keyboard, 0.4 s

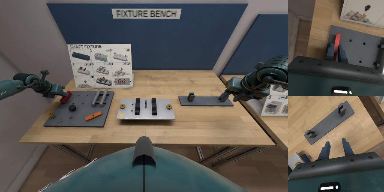R 398 339 321, 17 91 37, 92 -1 -40, 38. L -503 450 449, 0 88 47, 100 1 -2, 13. Base. Head 0 46. Camera 491, 0 72 70, 100 0 0

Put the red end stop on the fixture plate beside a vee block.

L> d28 r55 s7 x13
